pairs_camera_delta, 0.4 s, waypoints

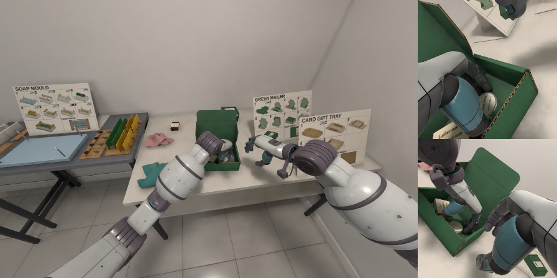R 204 78 635, -16 50 85, -44 -81 39, 50, tips 21 22 153, 30 93 154, 6 93 154. L 85 109 778, 4 70 71, -47 64 -60, 57, tips 22 -19 153, 30 -96 154, 5 -97 155. Base. Head 4 42. Camera 1408, 0 -74 -67

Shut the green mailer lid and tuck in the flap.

R: position x=-14 y=-30 z=-34 rotation rx=+4.0 ry=+7.5 rz=+8.3 grip=-1 thumb thumb_x=+0 thumb_y=-1 thumb_z=+0 index index_x=+0 index_y=+0 index_z=+0 middle middle_x=+0 middle_y=+1 middle_z=+1 | L: position x=-7 y=-41 z=-50 rotation rx=-0.6 ry=-0.8 rz=-0.7 grip=-17 thumb thumb_x=+0 thumb_y=-9 thumb_z=+0 index index_x=+0 index_y=+9 index_z=+0 middle middle_x=+0 middle_y=+11 middle_z=+0
